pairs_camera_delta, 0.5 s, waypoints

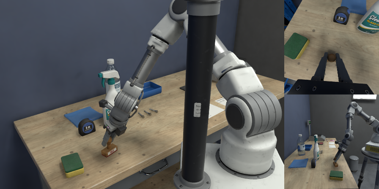R -134 184 1036, -33 66 68, 68 -32 65, 26. Camera 654, -3 -91 -42

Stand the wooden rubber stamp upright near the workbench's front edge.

position x=+0 y=+5 z=+2 rotation rx=+0.0 ry=-0.1 rz=+0.1 grip=+24
